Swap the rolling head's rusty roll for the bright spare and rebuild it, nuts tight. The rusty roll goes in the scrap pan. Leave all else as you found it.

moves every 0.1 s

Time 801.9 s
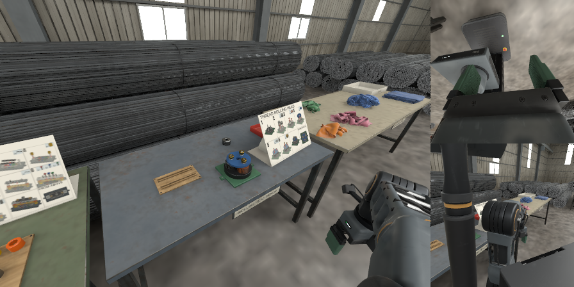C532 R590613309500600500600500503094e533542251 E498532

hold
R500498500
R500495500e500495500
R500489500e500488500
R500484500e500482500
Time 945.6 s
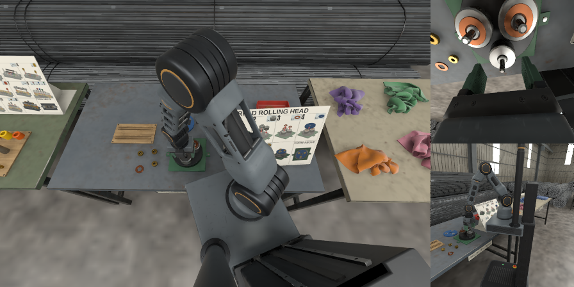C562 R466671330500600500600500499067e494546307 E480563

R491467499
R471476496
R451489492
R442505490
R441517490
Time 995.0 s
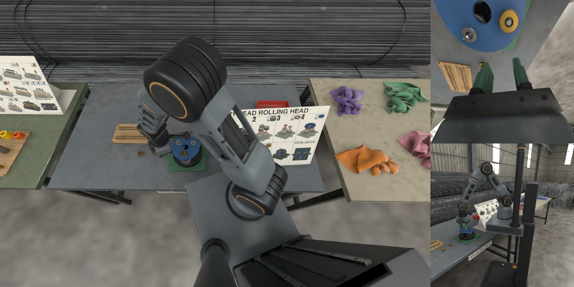C562 R450666329501600500538500408040e490546303 E480563

R464511503499447501500
R465513504500447501500
R464515506500446501500
R464516507500446501500
R465517509500446500500
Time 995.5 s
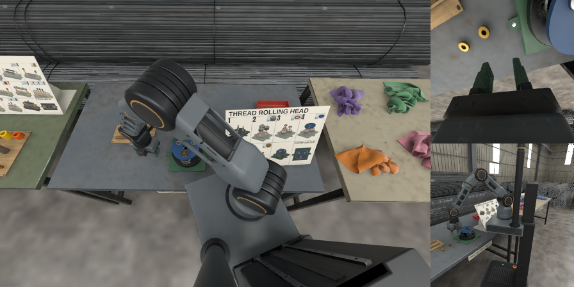C562 R429674332500600500600500491040e478557306 E480563

R465518510500447500500
R465521511500446501500
R466523512500447501500
R469524513500451501500
R472524513500456501500
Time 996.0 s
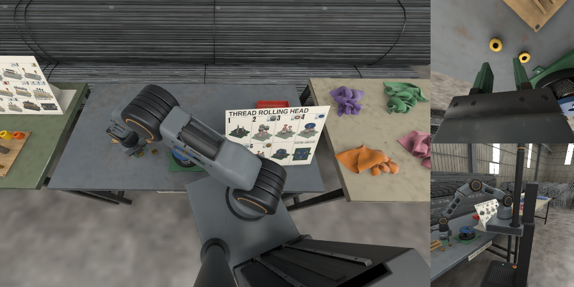C562 R411686338500600500565500576040e466575310 E480563

R480523510500468501500
R489519506500481500500
R496511503500492500500
hold
hold
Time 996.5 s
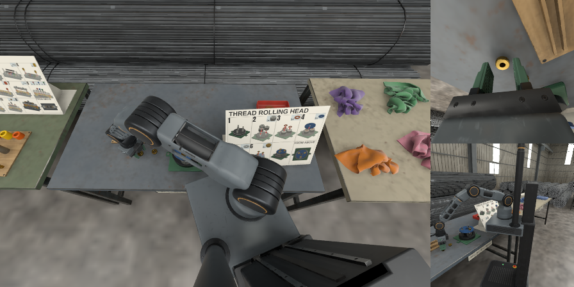C562 R406693341500600500545500589040e462586312 E480563

hold
R500505500
R500511500
R500512500
R500509500500500501460
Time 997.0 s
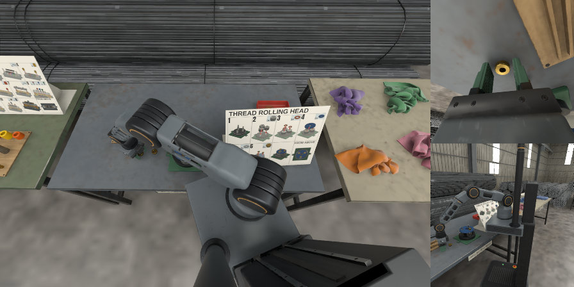C562 R406697341500600500545500589040e462588312 E480563

R500505500
hold
hold
hold
hold
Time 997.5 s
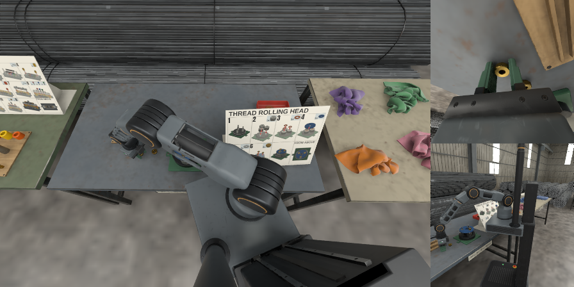C562 R406697341500600500545501589026e462589312 E480563

hold
hold
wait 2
R503485501500496500500
R509470501500490500500
R523459502500477500500
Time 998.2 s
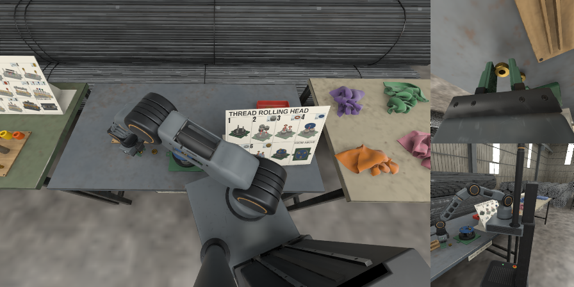C562 R408691341499600500539501592025e464584312 E480563

R537457502500463500500
R546459503500454500500
R552462504500448499500
R554468504500444499500
R554473503500443499500
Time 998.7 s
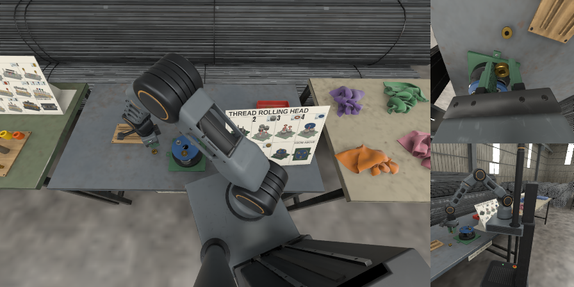C562 R434669343499600500448500585025e480558311 E480563

R555477503500443500500
R556479504500442500500
R556484504500443499500
R555489504501444499500
R552497503500446500500
